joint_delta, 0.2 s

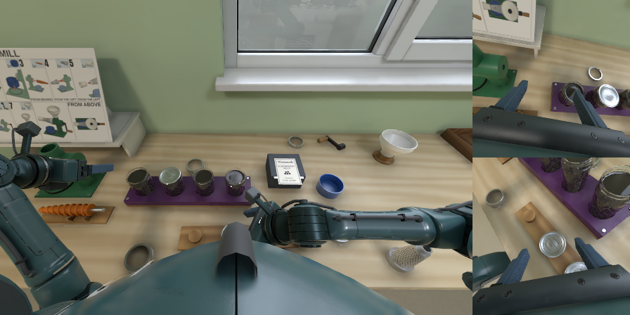R joints 47 43 -87 136 30 -61 -148, 295 -12 86, 27 54 -80, 89 -45 0, 86. L joints 11 9 37 127 31 -104 154, 429 396 185, 69 -8 -72, -11 -99 1, 86. Torso joints 395. Base. Head 0 47. Camera 109 0 563, 68 0 -73, 0 -100 0

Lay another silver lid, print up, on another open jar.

R487482491469481515498500 B500500500 E501500
